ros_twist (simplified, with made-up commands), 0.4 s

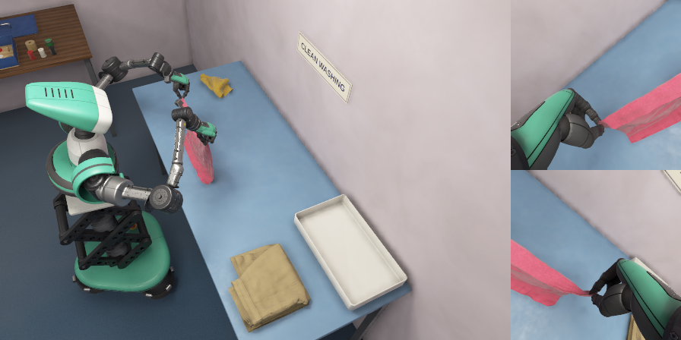R 507 -158 1105, -11 0 -99, 99 0 -11, 0, tips 10 45 121, 17 50 124, 6 45 63, -10 43 56, -22 42 51. L 510 170 1106, -10 0 -99, -99 0 10, 0, tips 16 -39 123, 17 -53 124, 7 -45 62, -10 -43 56, -22 -42 51. Base. Camera 190 -1274 2320, 28 57 -77, 91 -42 2

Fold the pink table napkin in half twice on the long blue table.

right_twist: {linear: {x: 0.078, y: 0.001, z: -0.072}, angular: {x: -0.01, y: 0.07, z: 0.00}}
right_gripper: {position: 0.000}
right_thumb: {thumb_x: 0.000, thumb_y: 0.000, thumb_z: 0.000}
right_index: {index_x: 0.000, index_y: 0.000, index_z: 0.000}
right_middle: {middle_x: 0.000, middle_y: 0.000, middle_z: 0.000}
right_ring: {ring_x: 0.000, ring_y: 0.000, ring_z: 0.000}
right_little: {little_x: 0.000, little_y: 0.000, little_z: 0.000}
left_twist: {linear: {x: 0.080, y: 0.001, z: -0.072}, angular: {x: -0.01, y: 0.08, z: 0.00}}
left_gripper: {position: 0.000}
left_thumb: {thumb_x: 0.000, thumb_y: 0.000, thumb_z: 0.000}
left_index: {index_x: 0.000, index_y: 0.000, index_z: 0.000}
left_middle: {middle_x: 0.000, middle_y: 0.000, middle_z: 0.000}
left_ring: {ring_x: 0.000, ring_y: 0.000, ring_z: 0.000}
left_little: {little_x: 0.000, little_y: 0.000, little_z: 0.000}
cmd_vel: {linear: {x: 0.000, y: 0.000}, angular: {z: 0.000}}
